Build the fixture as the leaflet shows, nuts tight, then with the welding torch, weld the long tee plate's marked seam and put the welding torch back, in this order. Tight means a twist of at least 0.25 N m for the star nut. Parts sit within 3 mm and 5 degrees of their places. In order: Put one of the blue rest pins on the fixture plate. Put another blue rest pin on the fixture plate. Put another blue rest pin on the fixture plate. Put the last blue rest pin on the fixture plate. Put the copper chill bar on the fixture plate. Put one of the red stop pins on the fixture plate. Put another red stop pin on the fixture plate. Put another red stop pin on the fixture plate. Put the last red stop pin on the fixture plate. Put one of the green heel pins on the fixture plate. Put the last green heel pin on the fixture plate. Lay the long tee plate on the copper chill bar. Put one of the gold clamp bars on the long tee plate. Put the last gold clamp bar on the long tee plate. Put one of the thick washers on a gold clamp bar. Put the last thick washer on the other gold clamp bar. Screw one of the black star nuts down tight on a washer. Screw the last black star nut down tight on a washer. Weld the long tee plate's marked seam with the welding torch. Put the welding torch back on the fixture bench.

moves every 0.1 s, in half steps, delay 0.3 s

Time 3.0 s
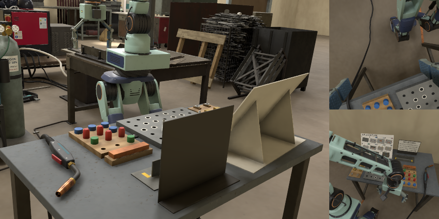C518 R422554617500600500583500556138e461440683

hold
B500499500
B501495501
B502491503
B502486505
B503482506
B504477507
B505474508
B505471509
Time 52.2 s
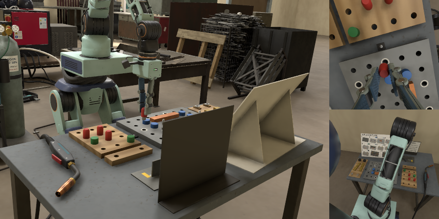C518 R490596553500600499433501574022e448459593

R582500574
R580498574
R582498574
R583500572
R580500574
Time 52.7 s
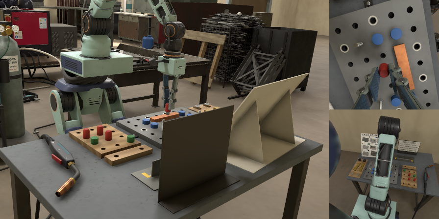C518 R512596573500600500433500574022e462460602

R580502574
R574514568
R566528559
R542538535
R516540515
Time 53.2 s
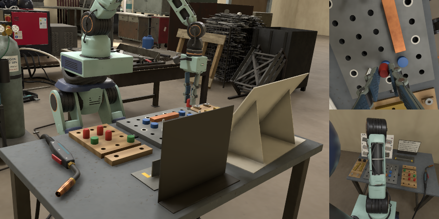C518 R534596593500600500433500574022e475465610

R503526503
hold
hold
hold
R500504500
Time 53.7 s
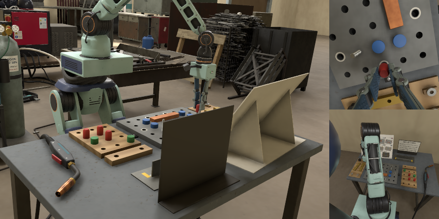C518 R541605600500600500433500574022e481471611

R499508502
R499512502
R498512499
R498510499
R500510500
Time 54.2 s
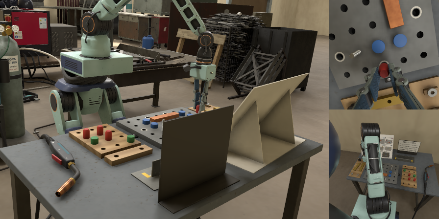C518 R541606600500600500433500574022e482472611

R500510500
R500510500
R500508500
hold
hold
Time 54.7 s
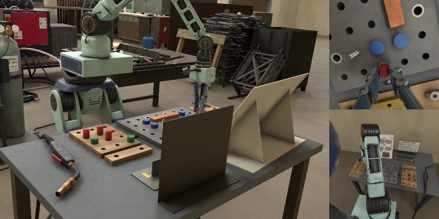C518 R541609600500600500433500574022e483473610

R500504500500500500511
hold
hold
hold
R498490499
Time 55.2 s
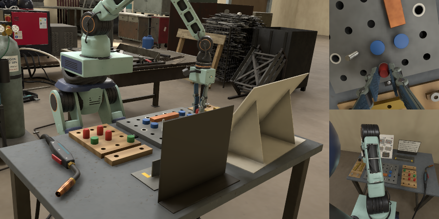C518 R541610600500600500433501574033e484474610

R500470500
R493446494
R482424484
R462430468500500500503
R437456444
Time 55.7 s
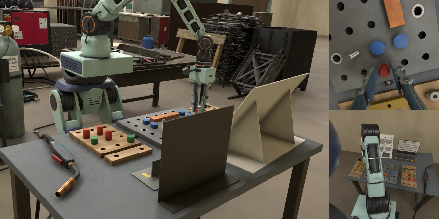C518 R541604600501600499433501574033e480470611

R421486427
R417498421
R418500426
R416500425
R418500424
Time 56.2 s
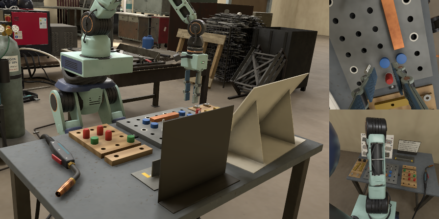C518 R524594584501600499433501574036e466461606

R417500421
R418500426
R416500423
R416500423
R418500426
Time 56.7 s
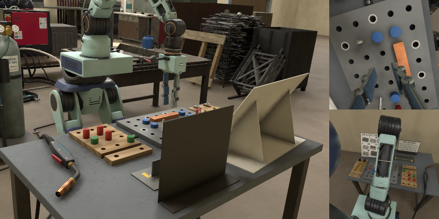C518 R504594566501600500433501574036e453458598

R416500423
R418500424
R416500423
R418500426e466512473
R418504426
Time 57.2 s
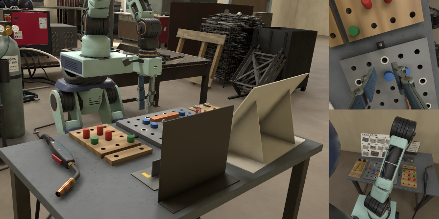C518 R481594545501600500433501574036e440459590

R421512427
R436524442
R464536466
R487534488
R499518498
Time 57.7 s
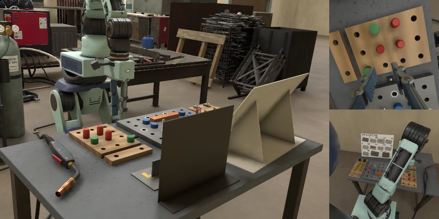C518 R460595525501600500433501574036e430465581

hold
hold
hold
R500512500
R500526500500498500500
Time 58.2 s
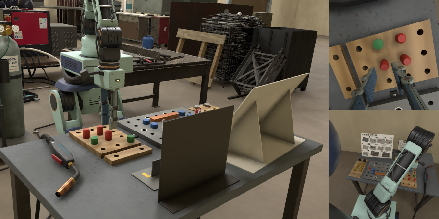C518 R456601522500600500433501574036e430468578

R500536500
R500536500
R500528500
R500518500
R500508500
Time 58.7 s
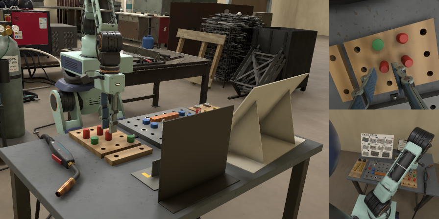C518 R457607522500600500432500574036e431471575

hold
hold
R500500500500500500464
hold
hold
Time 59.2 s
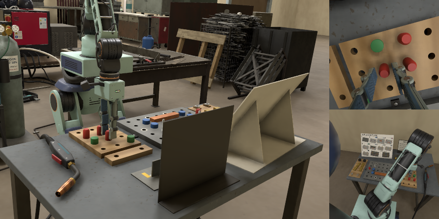C518 R457610522500600499432501574036e431473574

hold
hold
hold
R500496500
R500482500
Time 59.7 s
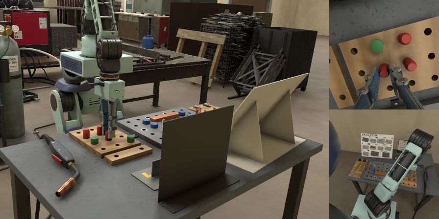C518 R457610522500600499432501574022e431473574

R501462502
R510440515
R521430535
R537452559
R550480579
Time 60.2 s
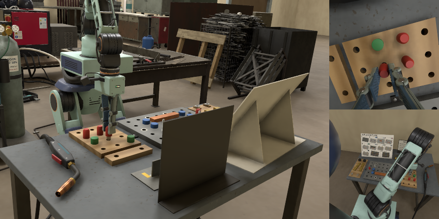C518 R457602523501600499432501574022e431468578

R554496587
R556498587
R555498589
R556500587
R555500589
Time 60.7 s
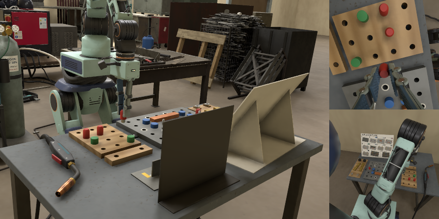C518 R470596544500600499432501574022e437458590

R555500589502500501500
R554500587
R555500589
R556498587
R555498589
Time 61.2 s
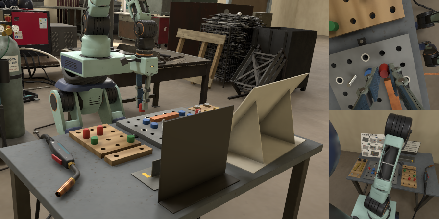C518 R485596568500600499432501574022e446454601

R555500589
R554502585
R550516577
R542532569
R525540541
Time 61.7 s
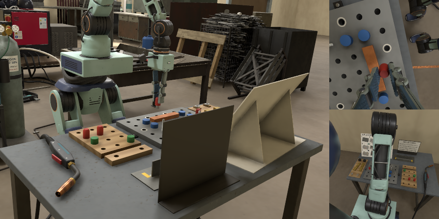C518 R501596594500600499432501574022e455452611

R510538515
R501522502
hold
hold
hold
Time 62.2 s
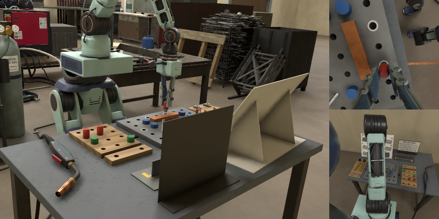C518 R506605602500600500432500574022e465457612

hold
R500504500
R500508500
R501512498
R501510498
R500510500
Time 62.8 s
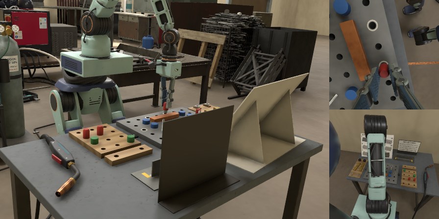C518 R506606602500600500432500574022e466458612

R500510500
R500510500
R500510500
R500508500
R500504500
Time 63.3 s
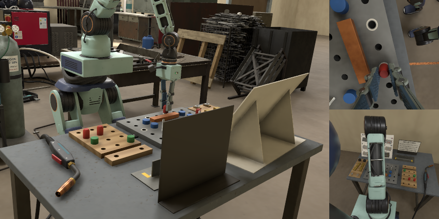C518 R506609602500600500432500574022e468460611

hold
hold
R500500500
hold
hold
hold
R500500500500500500511
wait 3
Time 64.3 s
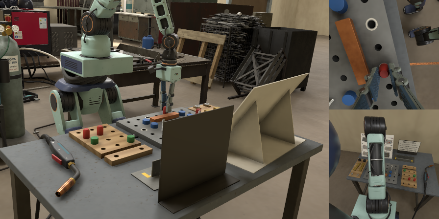C518 R506610602500600500432500574022e469460611

R500494500
R500478500
R495456494
R484432483
R469428464500500500503
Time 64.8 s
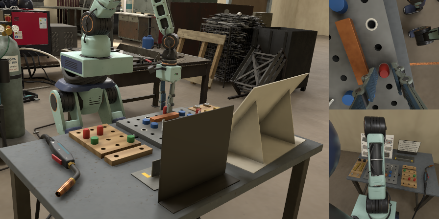C518 R506608602500600500432500574033e467459611

R449454441
R433484422
R429498415
R425500413
R427500416
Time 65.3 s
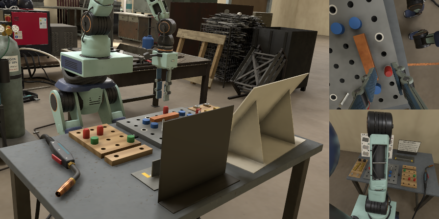C518 R496594589501600500432501574036e451451611

R427500414
R427500414
R429500416
R427500416
R425500413
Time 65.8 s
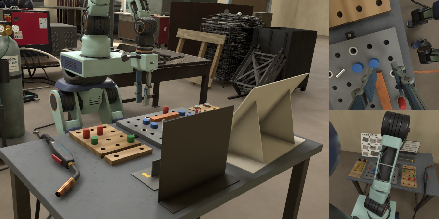C518 R478594568501600500432500574036e439452601

R427500416
R429502415
R432508420
R440516428
R463530456
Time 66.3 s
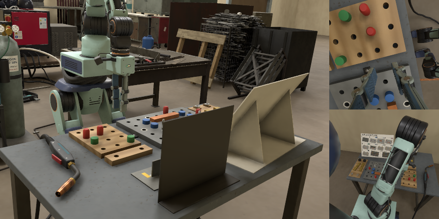C518 R456594543501600500432500574036e428456591

R485536481
R497522495
R500506500
hold
hold
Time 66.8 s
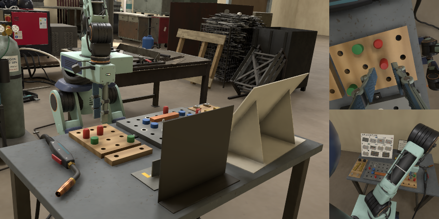C518 R447601532500600500432500574036e424462583

R501512502
R501526502
R501536502
R500538500
R500528500
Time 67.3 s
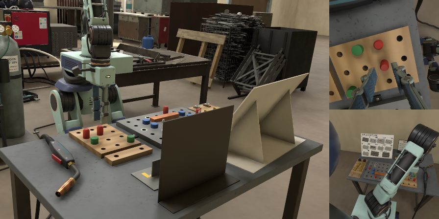C518 R447602532500600500432500574036e425463582

R500518500
R500508500
hold
hold
R500500500500502500464
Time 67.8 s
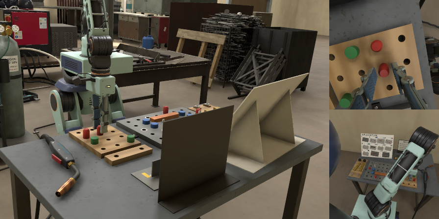C518 R447610532500600500432500574036e426467578

hold
R500500500500500500500
hold
hold
hold
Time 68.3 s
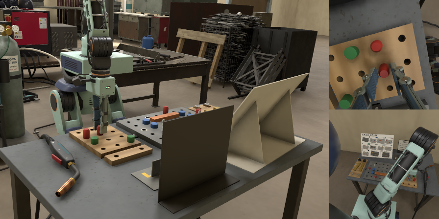C518 R447610532500600500433500574023e426467578

R499496502
R499480502
R503460503
R517442522
R533436543
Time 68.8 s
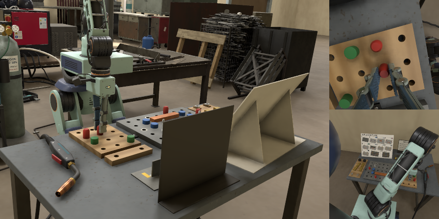C518 R447608532500600499433501574022e426466579

R552456565
R562484579
R568498587
R570500587
R568500589
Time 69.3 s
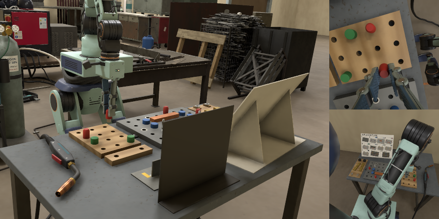C518 R457597545500600499433501574022e430456591

R568500589
R568500587
R566502586
R562510581
R556520571
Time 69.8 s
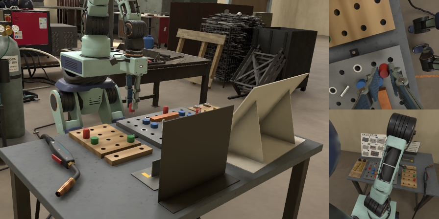C518 R476597570500600499433501574022e441452602

R536532546
R515538519
R501526504
hold
hold
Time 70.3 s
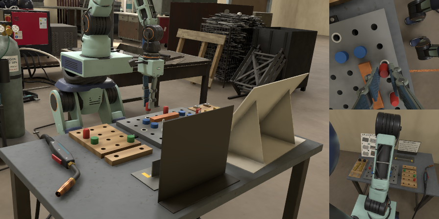C518 R488604585500600500433500574022e453455604

hold
R501502498
R501504498
R500508500
R500510500
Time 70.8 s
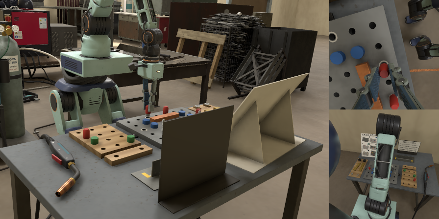C518 R487605585500600500433500574022e454455603

R500512500
R500512500
R500510500
R500510500
R500510500
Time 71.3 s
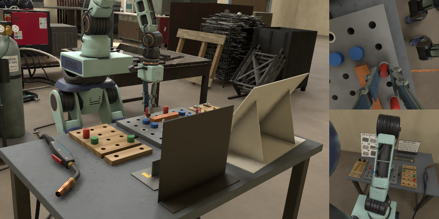C518 R487608585500600500433500574022e456457602

R500508500
R500504500
hold
hold
R500500500
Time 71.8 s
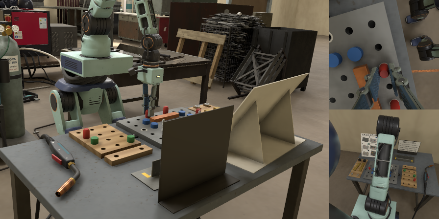C518 R487610585500600500433500574022e457458601

hold
hold
hold
R500500500500500500511
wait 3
R500494500
R500478500
R495458494
